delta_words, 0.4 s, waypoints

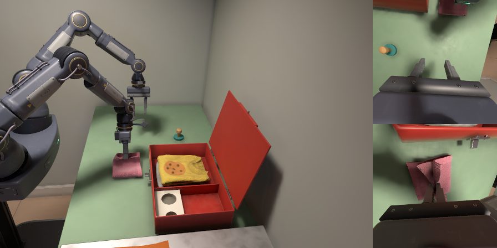R -215 747 950, 6 93 -35, 15 -36 -92, 6. L -193 647 1198, 5 96 -27, -99 0 -17, 51. Base. Camera 815, 4 51 86, 100 -7 0

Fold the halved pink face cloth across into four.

R left 3 down 15 away 11 tipnear 4 tipright 1 close 1 L right 0 B500500500
